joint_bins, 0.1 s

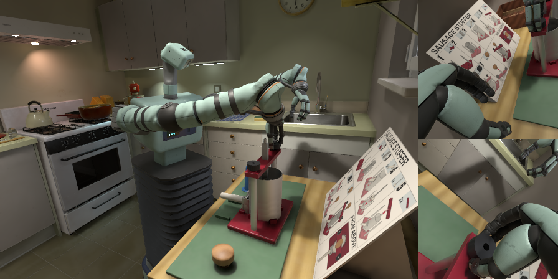R joints 102 19 -52 37 142 -108 -27, 582 43 219, 0 0 -100, -22 97 0, 27, tips 12 18 104, 18 58 105, 4 58 105. L joints 80 92 -54 98 141 -75 28, 509 302 261, -15 -31 -94, -91 42 0, 39, tips 13 -13 104, 18 -65 106, 4 -65 105. Torso joints 225. Base. Camera 976 -551 448, -74 61 -28, 65 76 -6

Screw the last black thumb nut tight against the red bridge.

126 131 127 136 124 135 134 36 128 131 126 128 126 127 128 126 128 128 128 128 128 128 128 128 126 128 128 128 128 128 128 128 128 128 128 128 128 128
